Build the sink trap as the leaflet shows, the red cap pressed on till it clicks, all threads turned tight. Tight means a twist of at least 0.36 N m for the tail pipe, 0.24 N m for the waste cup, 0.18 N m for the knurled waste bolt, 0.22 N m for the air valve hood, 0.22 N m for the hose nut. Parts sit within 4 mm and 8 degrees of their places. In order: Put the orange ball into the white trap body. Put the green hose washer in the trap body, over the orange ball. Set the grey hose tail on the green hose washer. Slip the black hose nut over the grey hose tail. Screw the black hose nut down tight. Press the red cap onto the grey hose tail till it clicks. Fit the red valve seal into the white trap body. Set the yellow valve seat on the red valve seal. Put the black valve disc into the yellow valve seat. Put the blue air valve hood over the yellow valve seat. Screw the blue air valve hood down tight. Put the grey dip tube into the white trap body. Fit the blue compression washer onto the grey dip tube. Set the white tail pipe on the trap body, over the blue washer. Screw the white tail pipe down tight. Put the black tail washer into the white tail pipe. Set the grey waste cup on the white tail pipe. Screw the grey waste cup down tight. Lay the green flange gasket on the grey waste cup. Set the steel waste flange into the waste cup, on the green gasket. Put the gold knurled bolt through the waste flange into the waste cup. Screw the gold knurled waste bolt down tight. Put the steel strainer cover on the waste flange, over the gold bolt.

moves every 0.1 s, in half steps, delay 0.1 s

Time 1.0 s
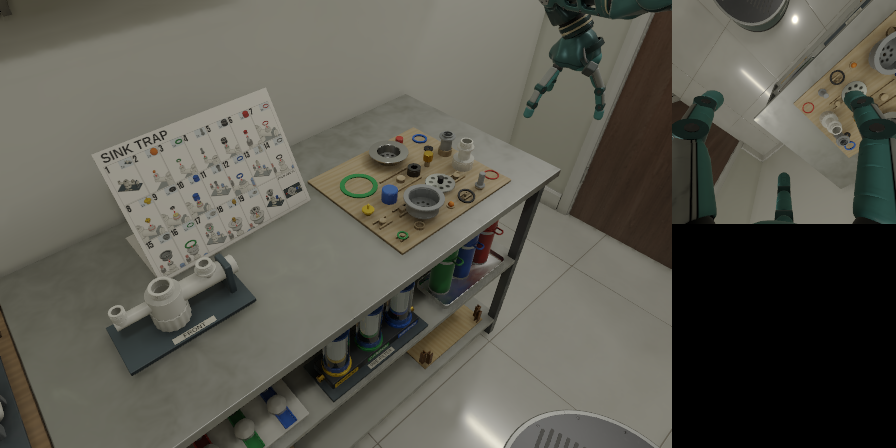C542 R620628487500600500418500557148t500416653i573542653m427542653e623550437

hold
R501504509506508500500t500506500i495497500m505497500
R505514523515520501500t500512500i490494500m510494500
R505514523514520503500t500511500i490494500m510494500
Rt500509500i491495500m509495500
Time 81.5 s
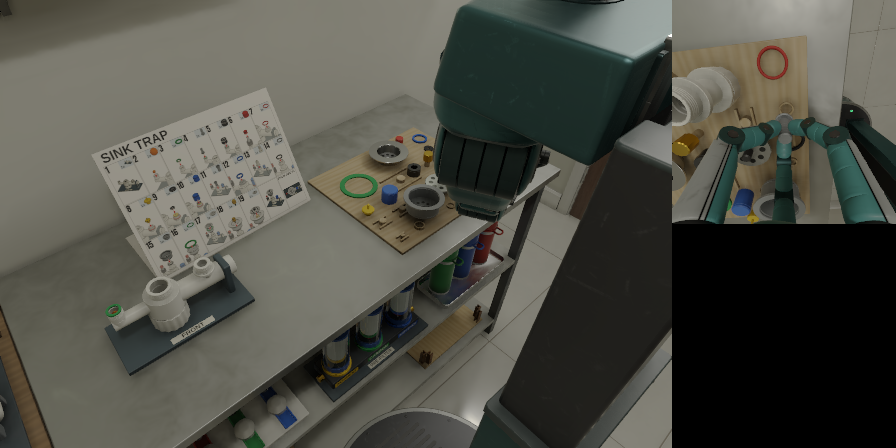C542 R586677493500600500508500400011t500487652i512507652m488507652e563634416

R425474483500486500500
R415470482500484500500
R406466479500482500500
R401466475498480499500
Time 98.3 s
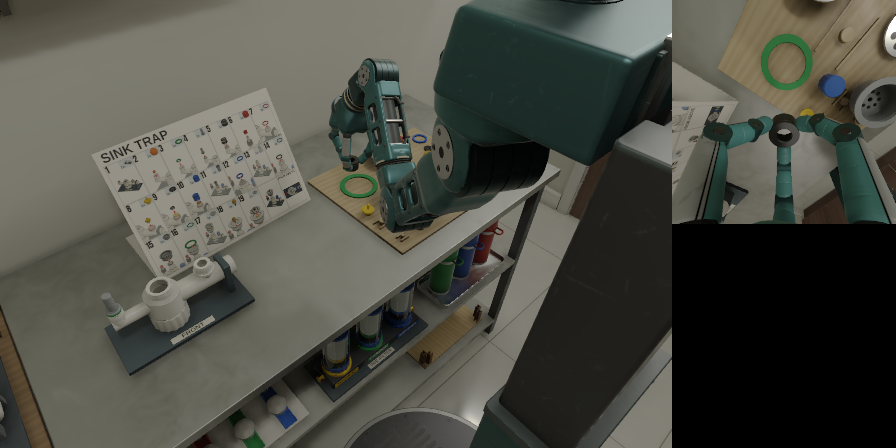C542 R503657478500600501574500433032t500476652i521512652m479512652e528639414

R430472464499462502500
R429474466500464500500
R429474468500464500500
R428474469499462502500
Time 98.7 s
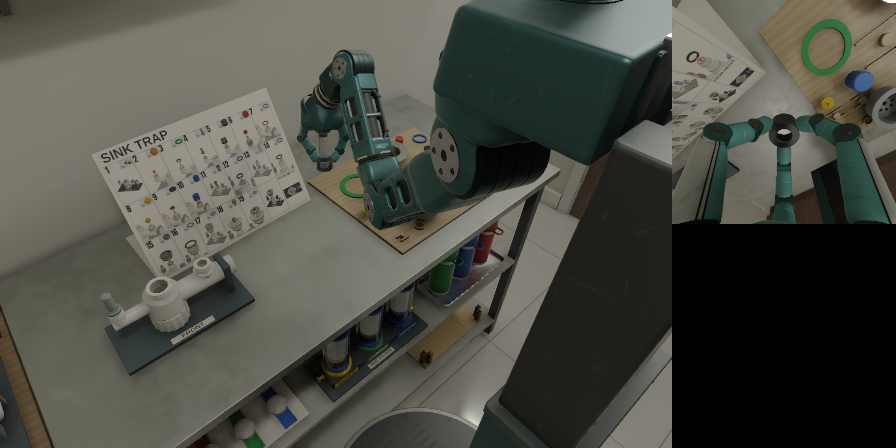C542 R487651470500600500590500456032t500476652i521512652m479512652e520637415

R428476469497462501500
R427478471498464499500
R427480471500464500500
R425482471499464502500
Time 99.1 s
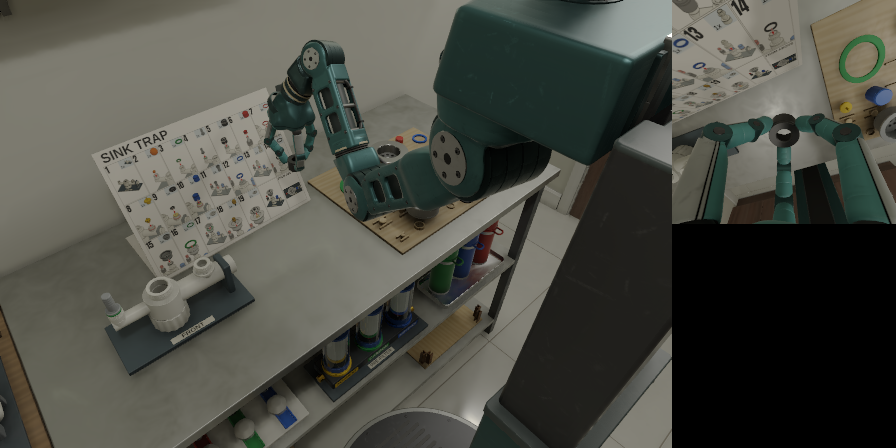C542 R472646463500600500598500482032t500476652i521512652m479512652e512632416

R425482471499464502500
R424484470500464500500
R422486467500462500500
R421486465499462502500
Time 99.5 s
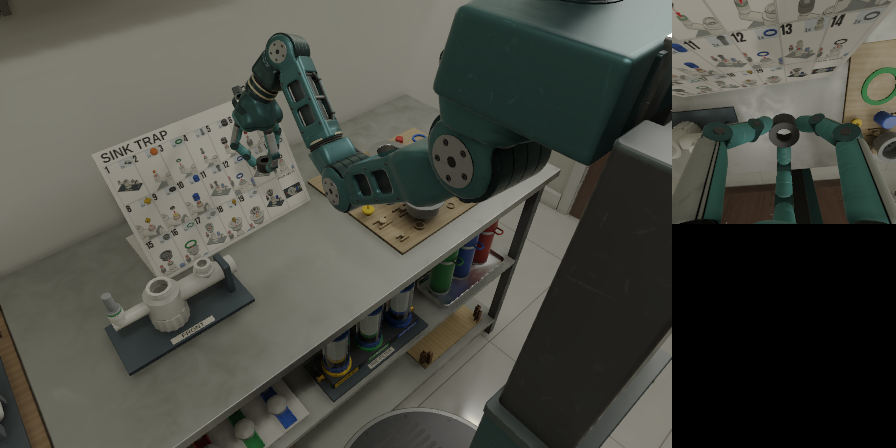C542 R455643457500600500600500509032t500476652i521512652m479512652e502626416

R422488463499464502500
R424490462499464502500
R426494458500462500500
R428496450500462500500
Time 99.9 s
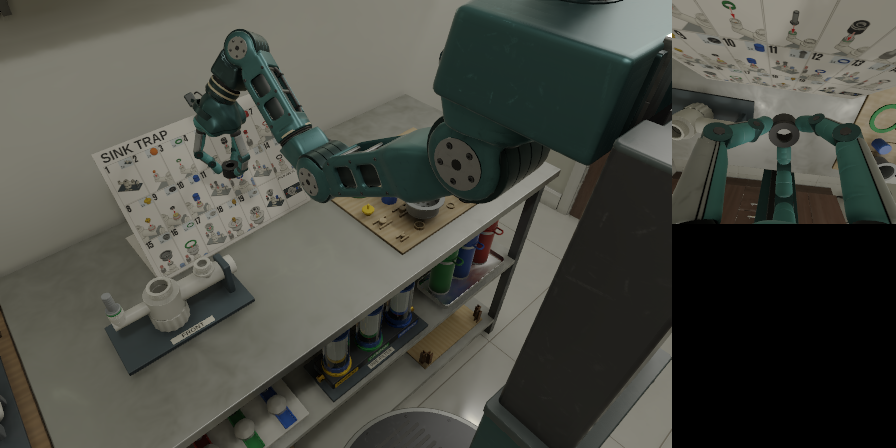C542 R439640449500600499593500536032t500476652i521512652m479512652e492619415

R430498445501464503500
R434498440501464503500
R438500435500464500500
R443504426500464500500
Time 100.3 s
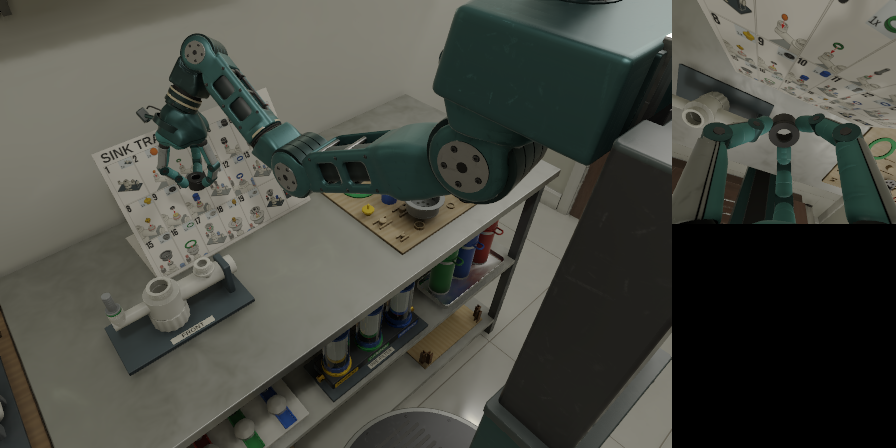C542 R423640438500600500580500561032t500476652i521512652m479512652e482613410

R448506423499464502500
R452506418499462502500
R453506413500462500500
R456508405500464500500
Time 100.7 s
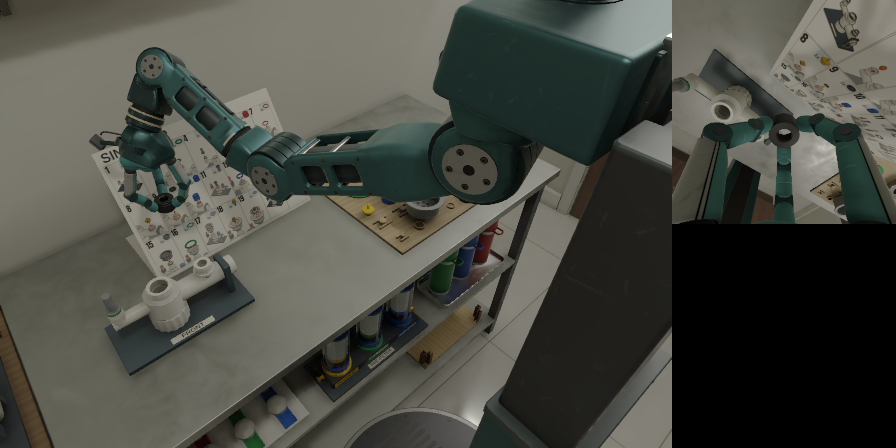C542 R412641421500600500560500580032t500476652i521512652m479512652e474608403

R459510402500464500500
R461512398499464502500
R464514399497466501500
R471514406498472499500
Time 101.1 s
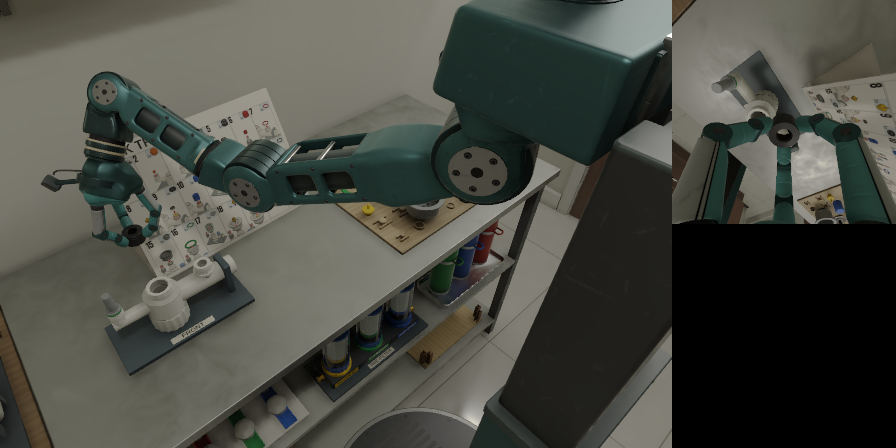C542 R403643400500600500536500593032t500476652i521512652m479512652e467605392

R474512413500478500500
R480512428500482500500
R487514445499488502500
R491516470499494502500
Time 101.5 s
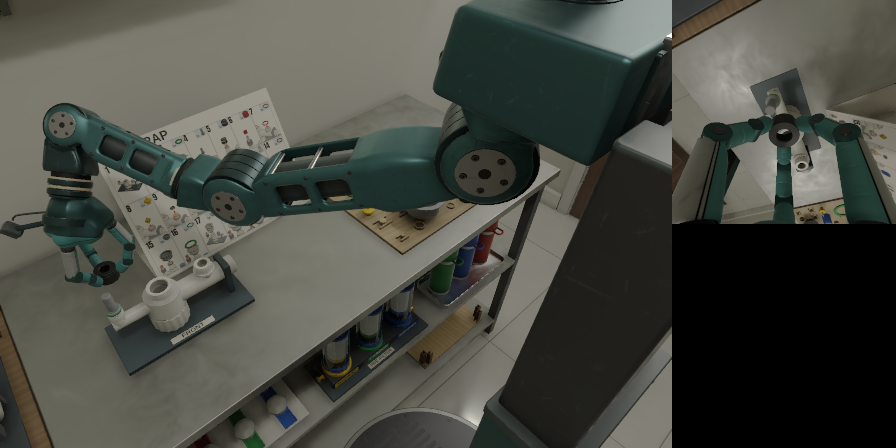C542 R397646381500600500519500598032t500476652i521512652m479512652e462602382

R498518489
R501512498
hold
R500500500
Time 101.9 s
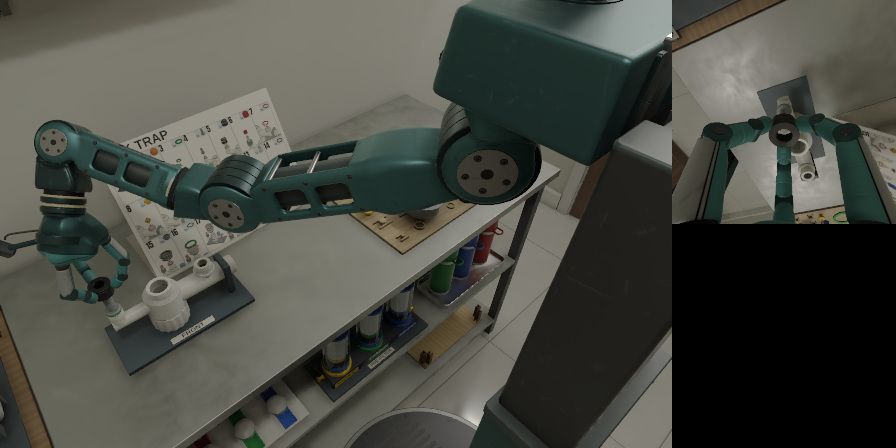C542 R396649377500600500516500599032t500476652i521512652m479512652e462603380

hold
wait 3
R500502500501500498500
R498504499504500495500
R498508499
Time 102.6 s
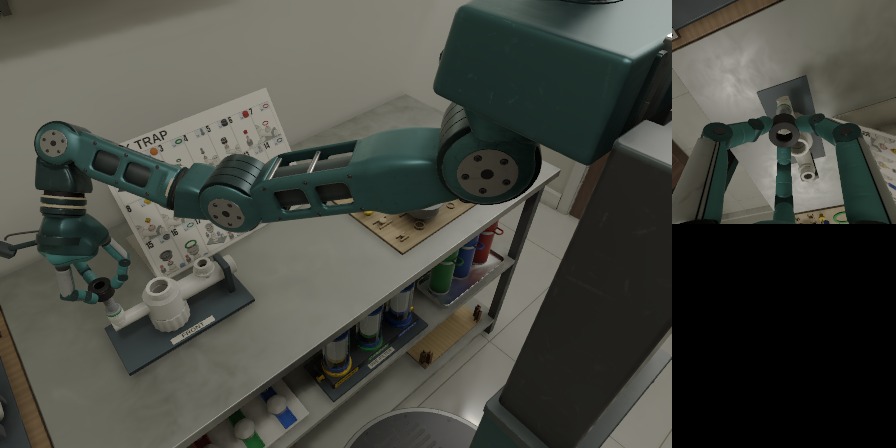C542 R396650377501600500516500599032t500476652i521512652m479512652e462603380

R498510499
R500512500
R500510500
R500510500t500507498m510493495
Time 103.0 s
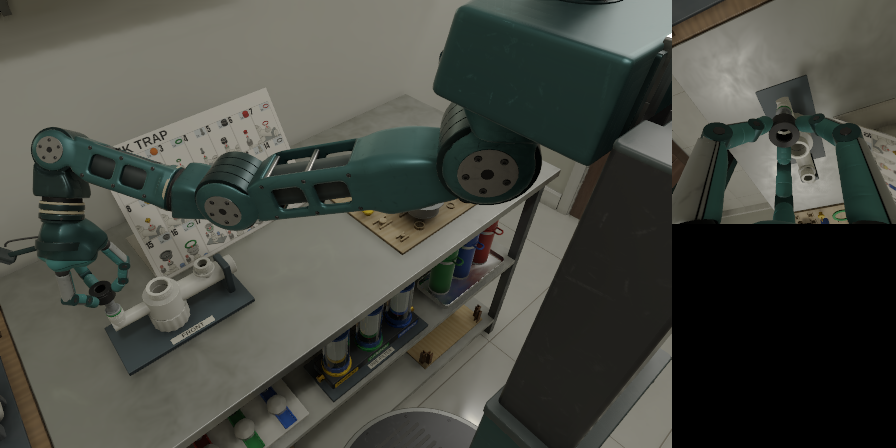C542 R396652377502600501516498599032t500476652i521512652m479512652e461601379

R500512500
R502512501
R502512501
R499510502
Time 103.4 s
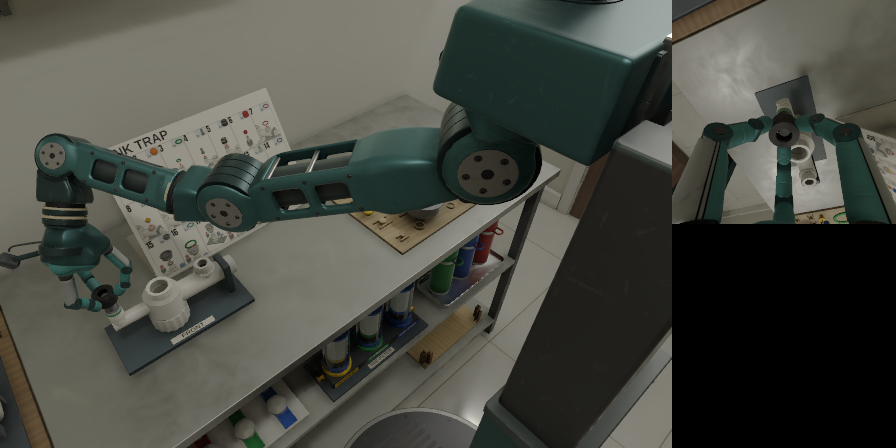C542 R396654377502600501516498599032t500476652i521512652m479512652e462602379

R499508502
R500506500
R500508500
R500512500
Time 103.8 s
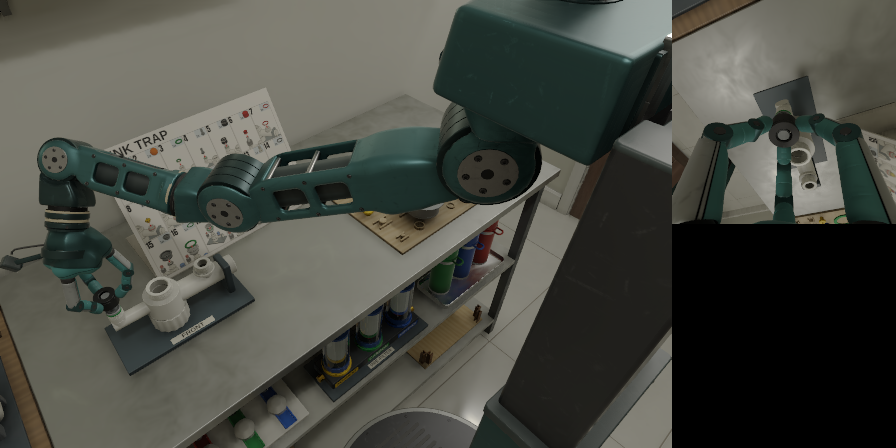C542 R396656377502600501516498599032t500476652i521512652m479512652e462602379

R500512500
R500512500i490493495m510493495
R500512500i490493495m509493495
R500510500m509493496
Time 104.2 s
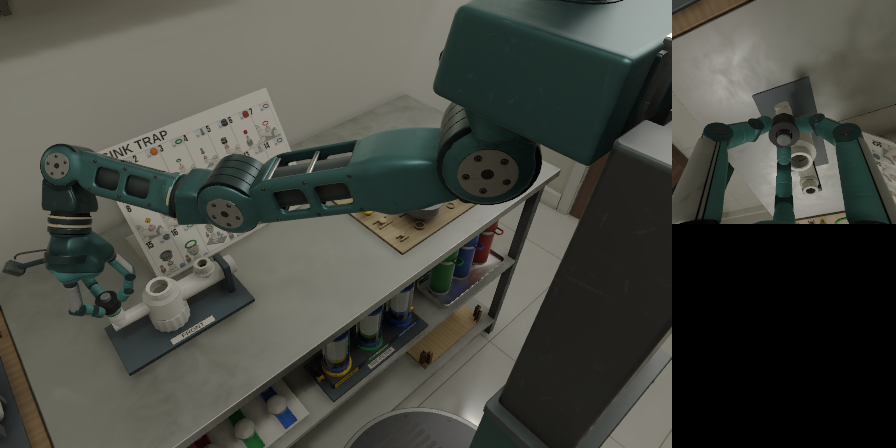C542 R396659377502600501516498599032t500476652i521512652m479512652e462603379

R500510500i490493496m509493496
R500512500i490493496m509493496
R500512500i490493496m510493496
R500510500i490493496m509493496
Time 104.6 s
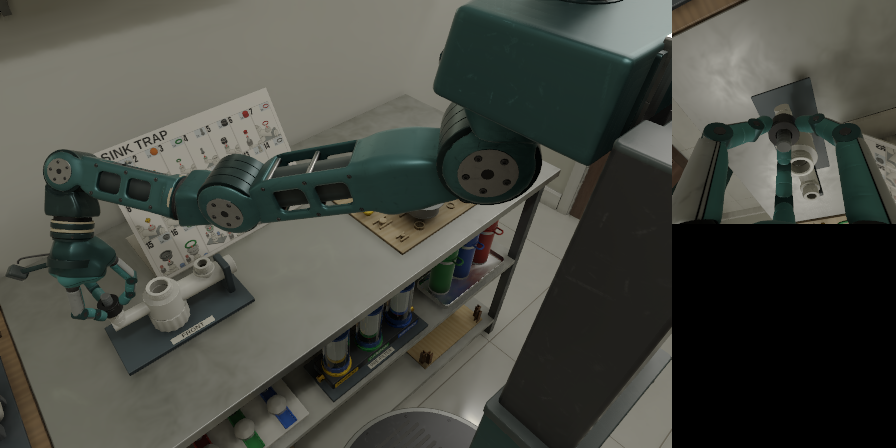C542 R396661377502600501516498599032t500476652i521512652m479512652e462603379

R500508500i490493495m509493495
R500506500i490493495m509493495
R500506500i491493495m510492495
R500506500i491493496m510492496
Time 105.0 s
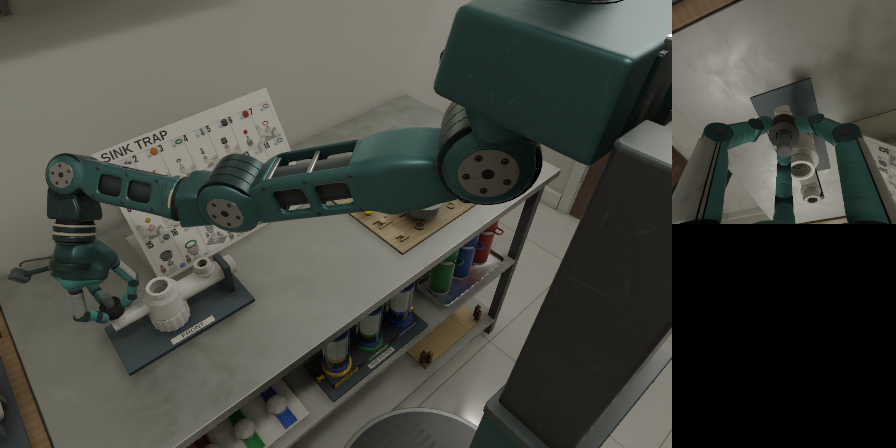C542 R396663377502600501516498599032t500476652i520512652m478512652e462603379

Ri491494496m511492496
Ri491494496m511492496
R498506499i491494496m511492495
Ri491494496m511492495
Ri491494496m510492495
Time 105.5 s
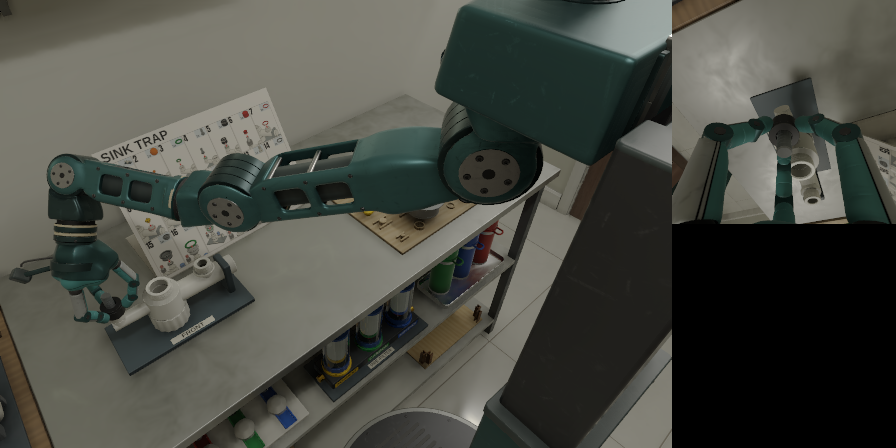C542 R396663377502600501516499599032t500476652i520512652m478512652e462602379

Ri491494496m510492495
R498506499501510498500i491494496m510492495
R498506499501526498500i491494496m510492495
R498506499500550500500i491494496m510492495
R500506500502572501500i491494496m510492495
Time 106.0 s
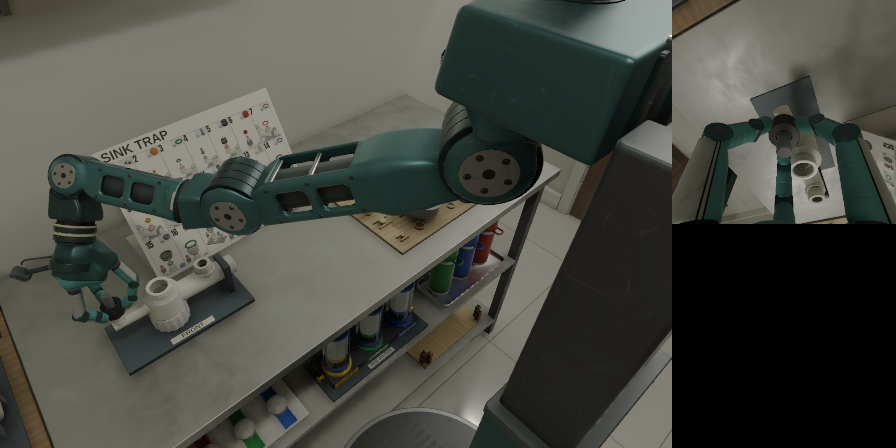C542 R396663377502600501524498597032t500477652i520512652m478513652e463605379

R500506500500586500500i491494496m510492495
R501506498500590500500i491494496m511492495
R501506498501590498500m510492495
R501506498501592498500m510492495
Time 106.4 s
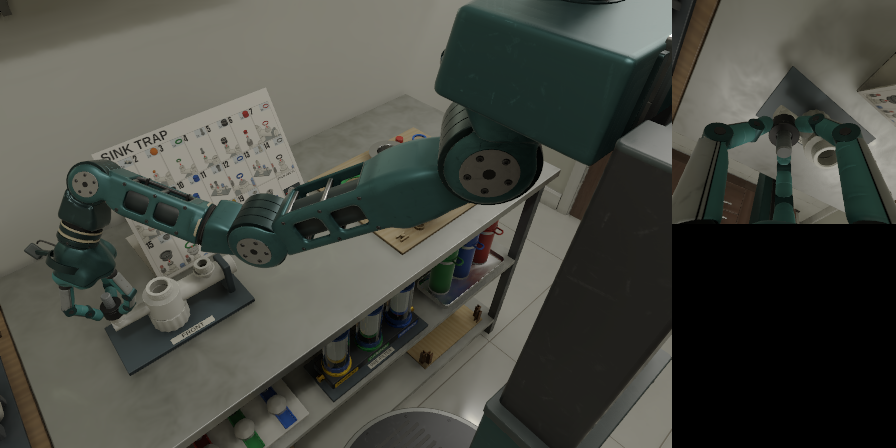C542 R396663377502600500573499568032t500477652i521512652m479512652e470620376

R501506498500582500500m510492495
R501504498500564500500m510492495
R499504497500540500500m510492495
R499506497500520500500m510492496
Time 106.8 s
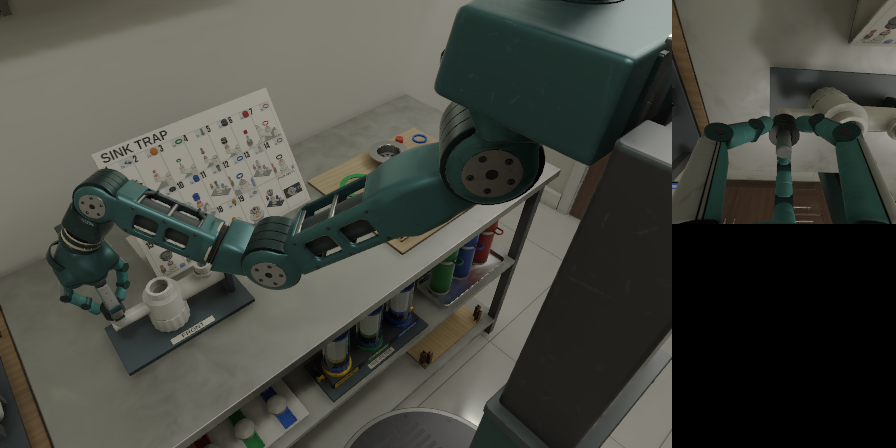C542 R396663378502600498598498517032t500476652i521512652m479512652e474626372

Rm510492496
Rm510492495
Rm510492495
R499502497t500503499i495497498m505496498
R499500497t500499500i499500500m500500501
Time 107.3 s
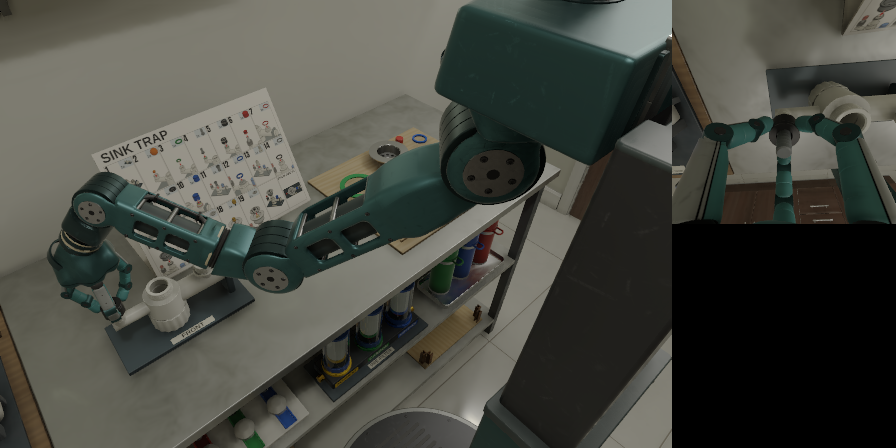C542 R396663378501600498600499509032t500477652i521512652m479512652e474627371

R499494497i501500500m499500500
R501486496t500498500i501501500m499501500
R501480496t500498500i501501500m498501500
R501480498m498501500
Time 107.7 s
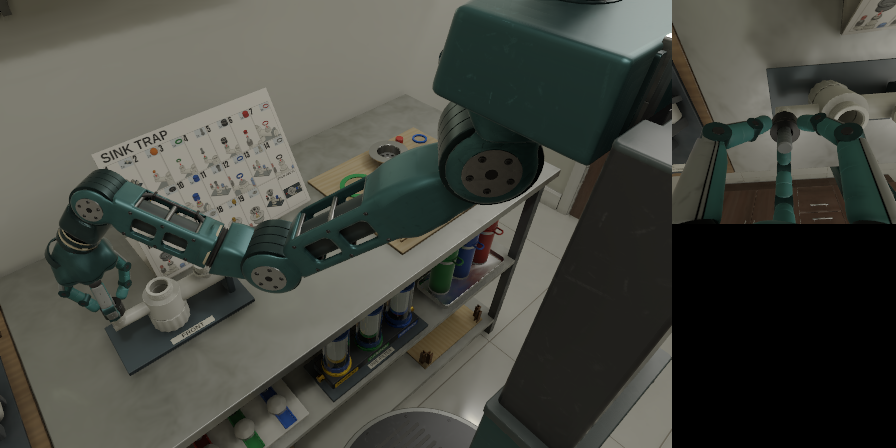C542 R396661377502600498600498509036t500474652i523513652m477513652e474626371

R501486498
Rt500499500i501501500
R500498500t500498500
hold
Rm499500500
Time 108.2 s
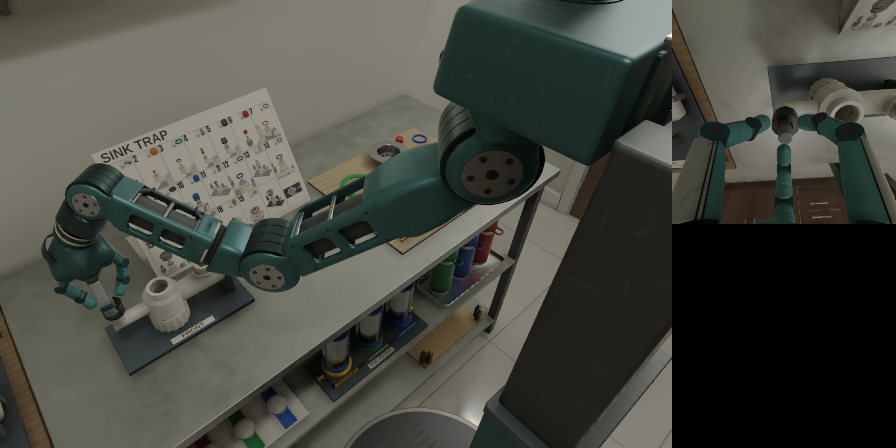C542 R396659377502600498600498509040t500472652i524514652m476514653e473625371

R500500500502472501500t500504500i496498500m504497500
R500502500503426503500
R501502503501394503500t500504500i496498500m505497500
R501500503499382502500i499500500m501500500
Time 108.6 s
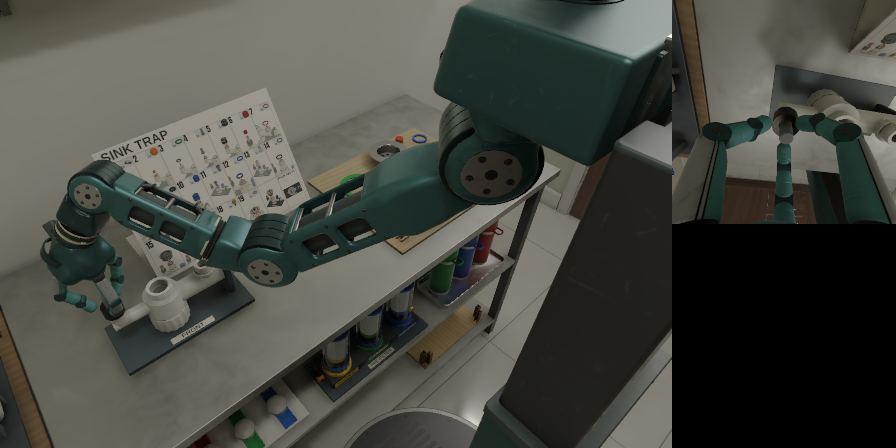C542 R396659377501600500591499542033t500475652i521512652m479512653e473625372

R499500502499382502500t500506498i492495496m508495496
R497500501499390502500t500501500i498499500m501499500
R498502499500408500500t500503499i495497498m506497498
R500512500498446499500t500497502i503502502m497502502
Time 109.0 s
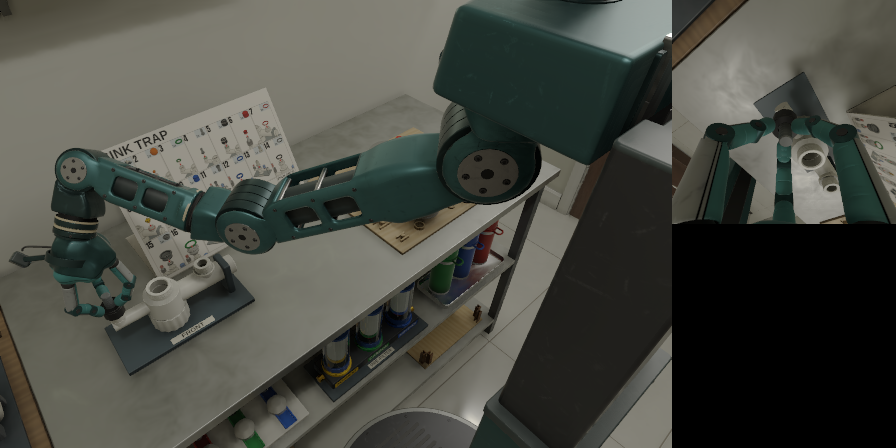C542 R396659377500600501530499595024t500479651i517510651m483510651e466613378

R500522500498494499500t500501500i498499500m502499500
R502522501500544500500t500507497i492495496m508495496
R502522501501578498500t500501500i503502502m496502502
R500520500501600498500i506504504m493504504
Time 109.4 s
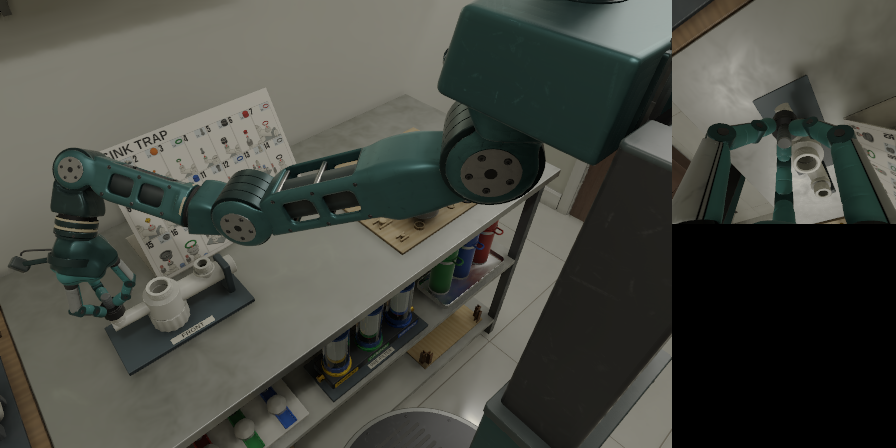C542 R396660377500600501536500593015t500482650i513507649m488507649e465609379

R499518497501612498500t500496502i509505505m491505505
R501518496500620500500t500497501i510506505m491505505
R503520497500622500500t500498501i511506505m490506505
R503512499498592499500i511506505m489506505
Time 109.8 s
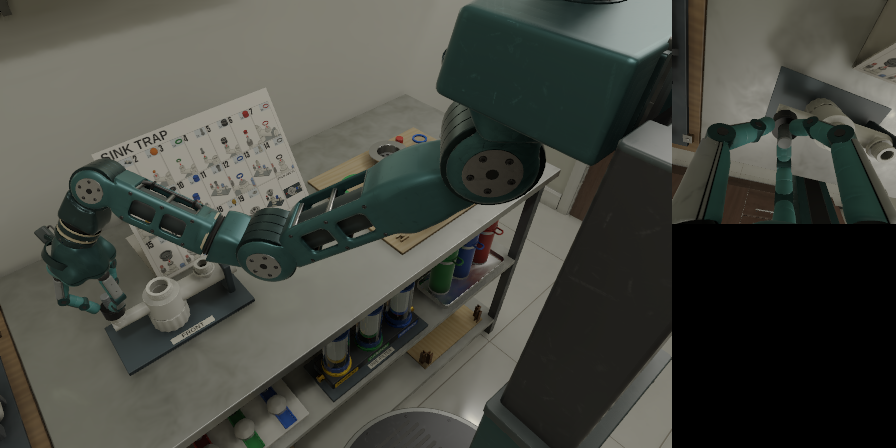C542 R396660377500600501592499539020t500478652i514508650m486508650e472623374

R503500499498544499500t500501500i511507505m488507505
R503498499500484500500t500501500i511506505
R502498501500426500500m502499499
R501498503499392502500i499500500m505497498
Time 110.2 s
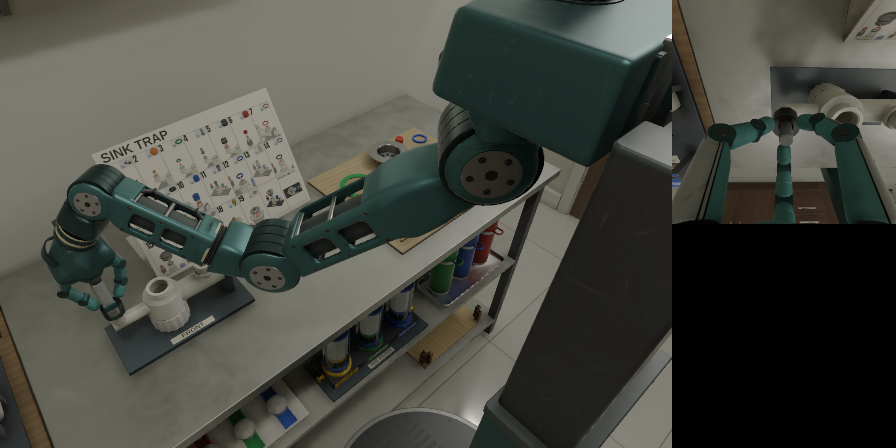C542 R396660377501600500597499525036t500478653i525514655m475514655e474626371

R499498502499382502500i494497498m506497498
R497500501499384502500i494496497
R497498501499390502500
R498502499499410502500i498499499
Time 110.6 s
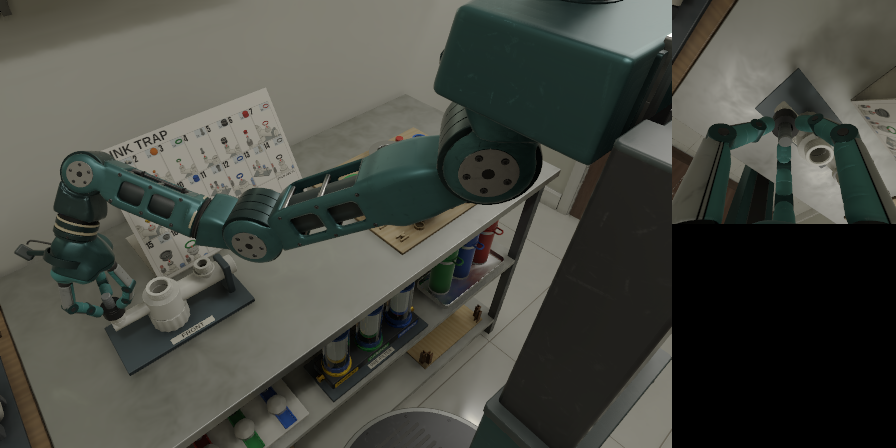C542 R396659377500600501545499589029t500478653i520512653m481511653e468616377

R500514500498452499500
R502522501500498500500
R502518501500546500500
R500518500501578498500
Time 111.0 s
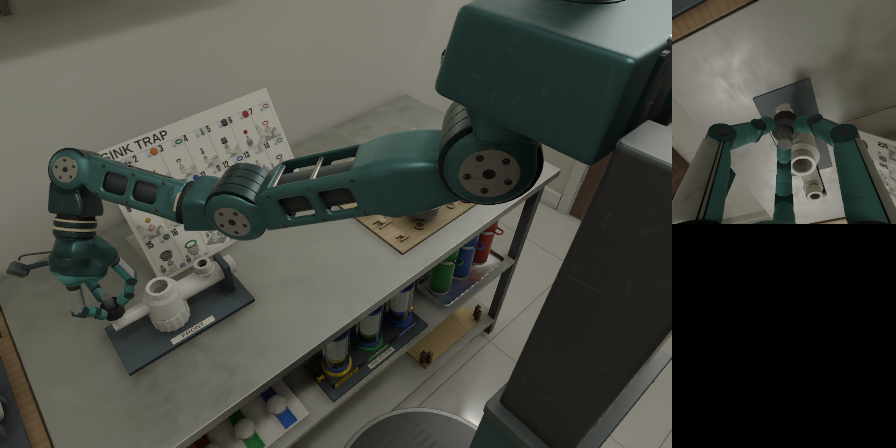C542 R396660377499600501522500597027t500478653i520511653m482511651e463606379

R500518500501598498500i499499500
R502518501500612500500
R502518501500620500500m499501502
R503518499500622500500i498499500
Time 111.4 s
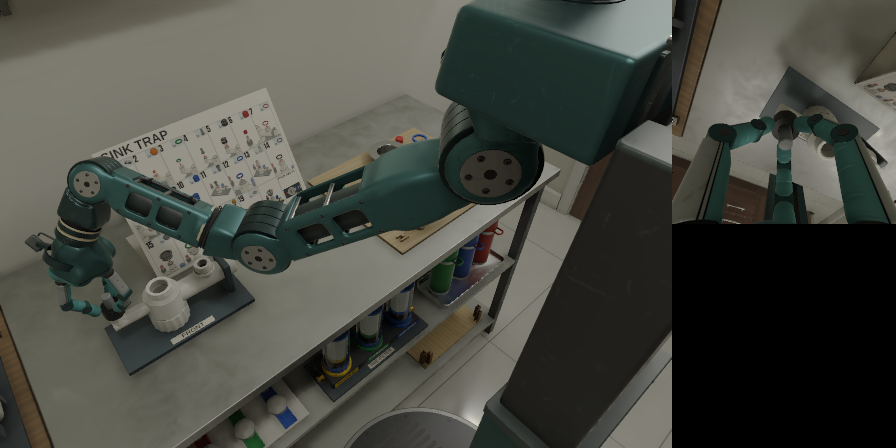C542 R396660377500600501582499558027t500478653i520511652m482510651e471621376

R503510499500592500500
R503496497499544502500
R501492496499482502500m500500501
R501494498500424500500
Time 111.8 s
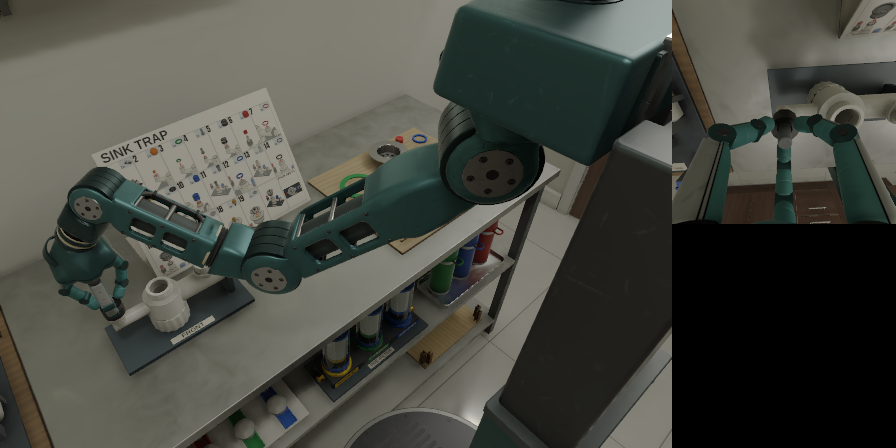C542 R396660377501600500599499512028t500478653i519511653m480511653e474626371

R500496500500392500500m501500499
R499498502499384502500
R497500501497384501500
R497500501498390499500
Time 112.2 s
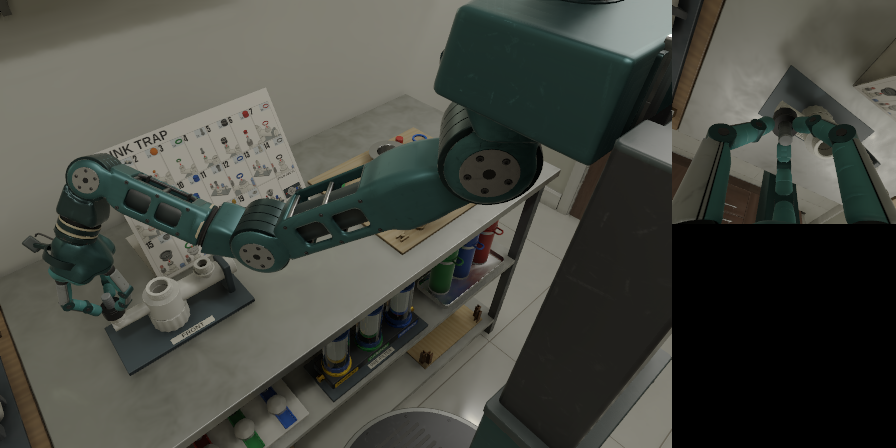C542 R396659377500600501563499578026t500478653i518510652m481511653e470620376

R498504499498410499500i501501500
R500516500499450502500
R502522501499498502500
R502520501500546500500
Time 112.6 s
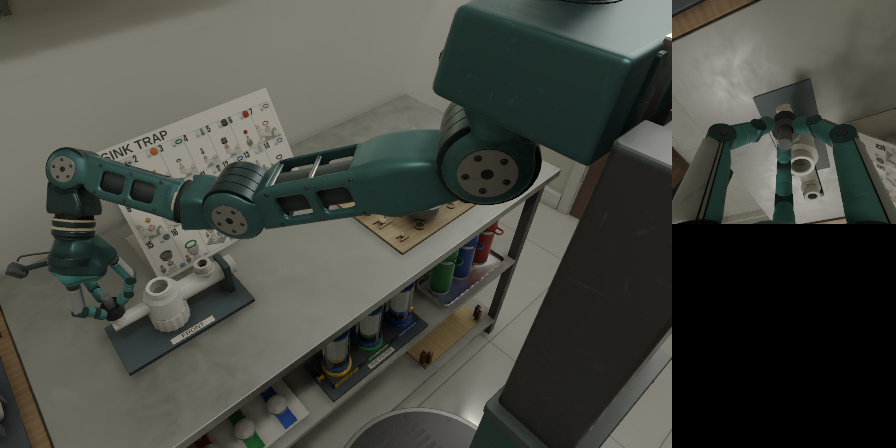C542 R396660377499600500516500599027t500478653i518510652m481511652e463606379

R500520500501578498500
R500518500499598497500
R501516498499612497500m500500501
R503516499500620500500i501501502
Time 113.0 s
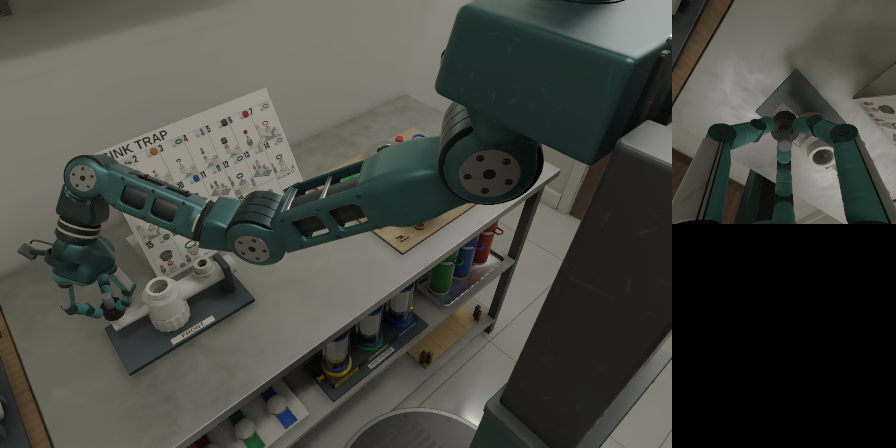C542 R396661377500600500567499574027t500478653i518511652m481511652e469618377

R503516499500622500500m500500502
R501506496500592500500
R501494498500544500500t500501499
R501490498500484500500
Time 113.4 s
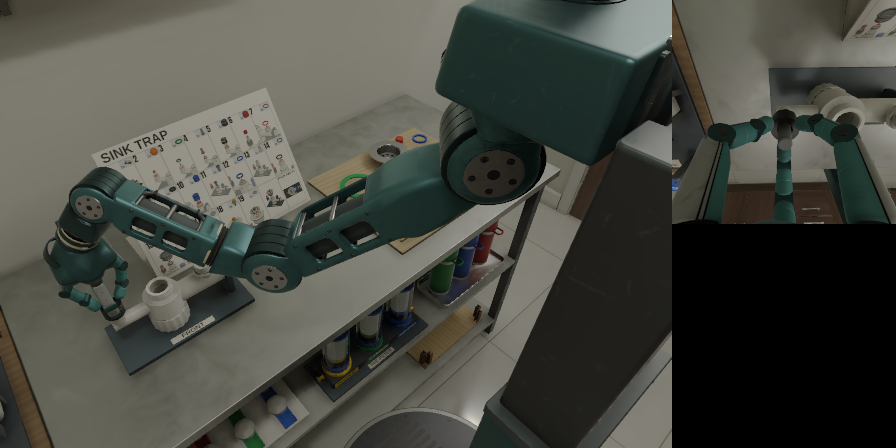C542 R396660377501600500599499512030t500477653i521512654m481511653e474626371

R501492498499426502500t500501499i497499499m500500499
R500496500499392502500m500500499
R499498502499382502500
R497500501499384502500t500500501
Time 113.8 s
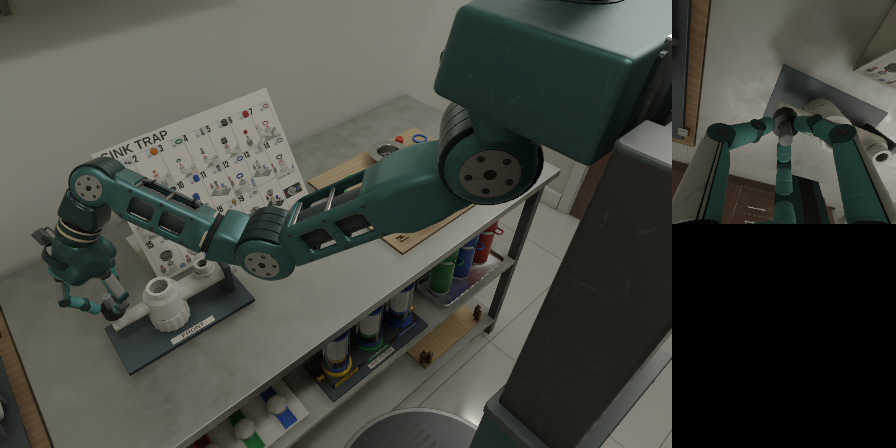C542 R396659377501600501578499563027t500479652i519511653m481511653e472623374

R497500501499390502500
R498498499498410499500
R500498500498452499500
R502498501500484500500
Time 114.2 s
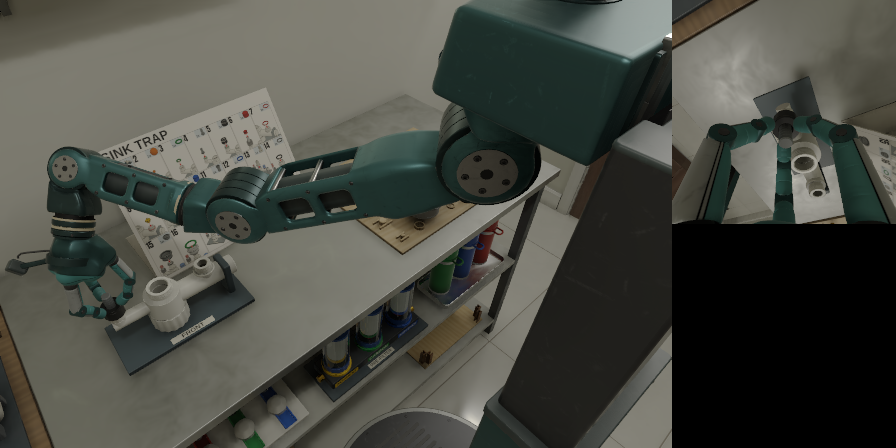C542 R396659377500600500518500598027t500478653i519511653m481511653e464608379

hold
hold
R500514500500502500500
R500524500500510500500
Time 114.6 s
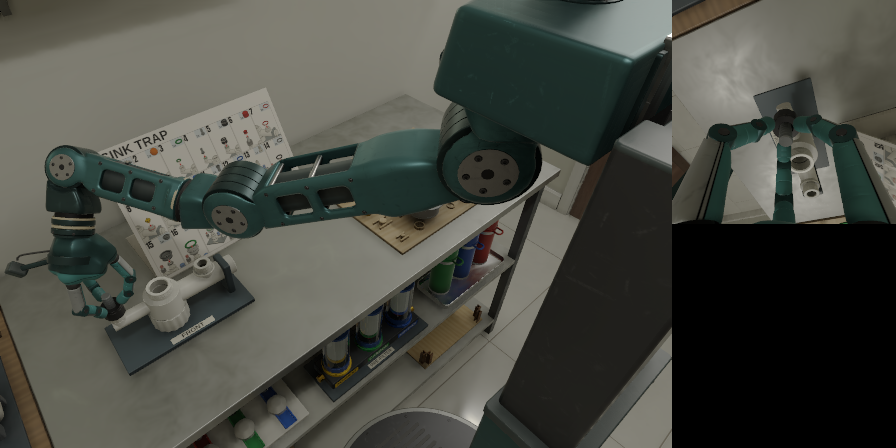C542 R396659377500600500515500599027t500479653i519511653m481511653e463605379

R499520502500540500500
R502518501498572499500
R502518501499594497500i501501500
R503520499499610497500m501499500
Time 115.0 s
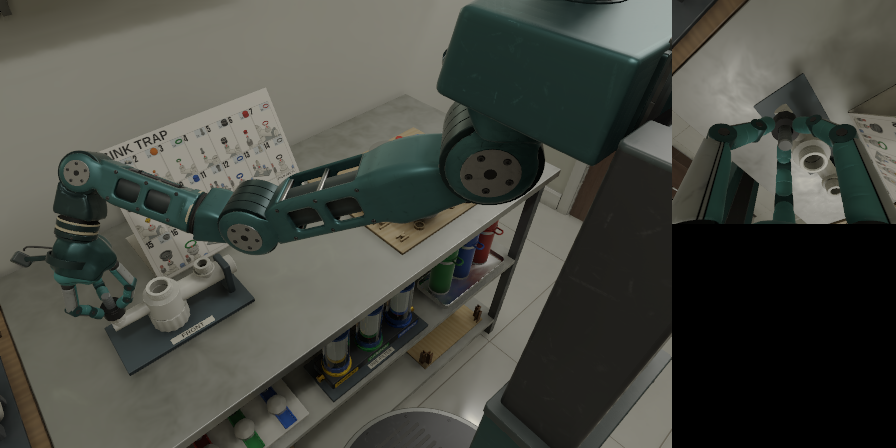C542 R396660377499600500549500587027t500479653i518510652m481511652e467613378

R504518499499618497500i501501501
R505518497498620499500
R503512497500600500500
R503498497500554500500i501501502
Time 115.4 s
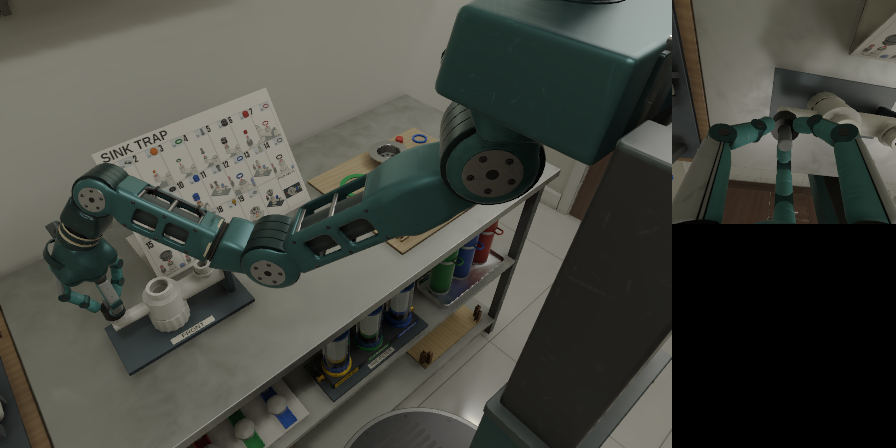C542 R396661377500600500597500523027t500478653i519511651m481511652e474625373

R503492497498494499500
R501494498498434499500
R500498500500396500500
R499498502500382500500
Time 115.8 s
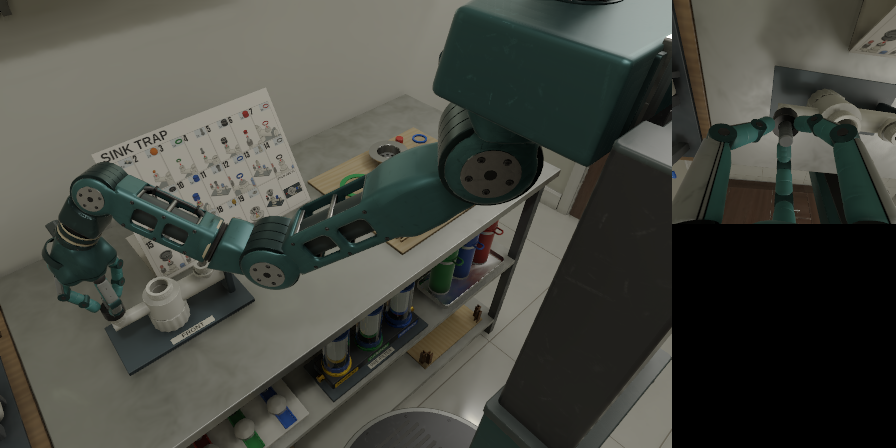C542 R396660377501600500592499540027t500478653i520511653m482511652e474626372

R499498502499384502500i499499499
R497498501499390502500
R498502499500404500500
R500512500498442499500
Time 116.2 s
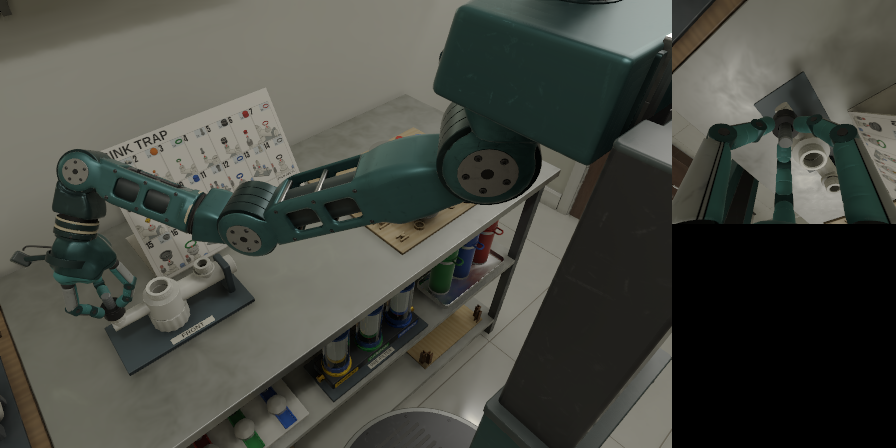C542 R396660377500600501532499595027t500478653i519511652m482511652e467614378

R502522501498488499500
R501520503500538500500
R499520502500576500500m500500501
R498518499500598500500i500500501
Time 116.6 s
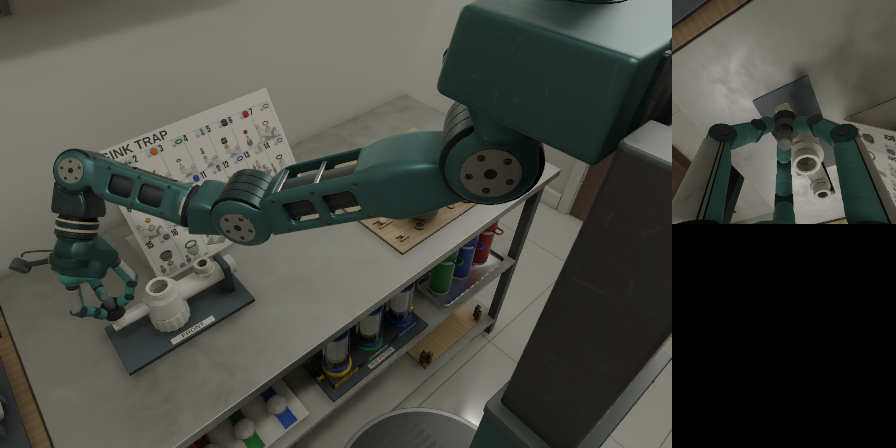C542 R396661377500600500534500594026t500478653i519511652m482510651e465609379

R501516498501612498500
R501516498500620500500t500500499
R501516498500624500500m499501502
R501508498499596502500
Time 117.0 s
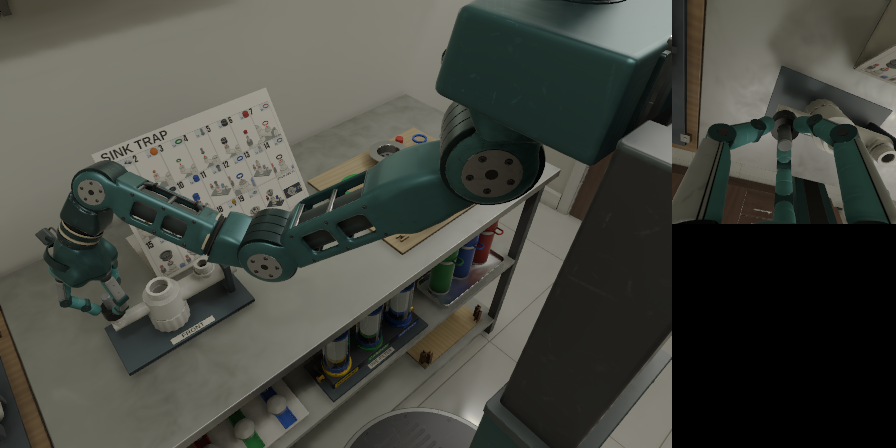C542 R396661377500600501592500540027t500478652i519511652m482510652e472624374

R499496497499550502500m498501502
R501490498500490500500
R501492498500430500500t500501500
R502496501500394500500m501500499
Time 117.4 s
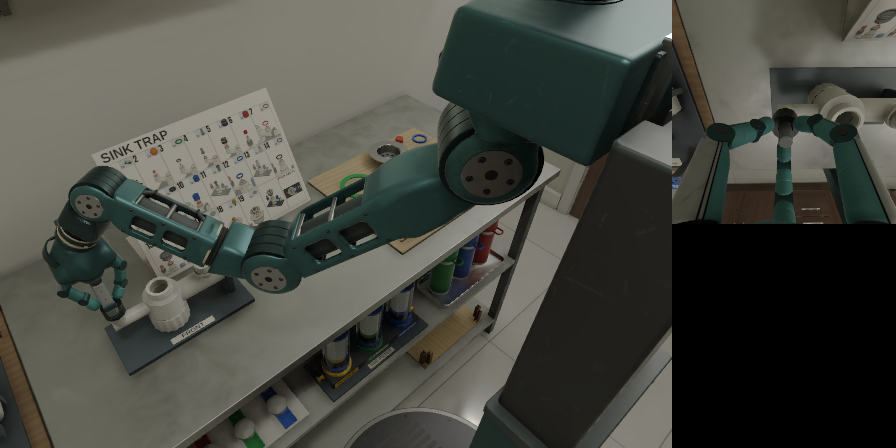C542 R396660377501600500597499522028t500478652i519511653m480511654e474626371

R499498502499382502500
R497500501499384502500
R497500501499388502500
R498502499497406501500
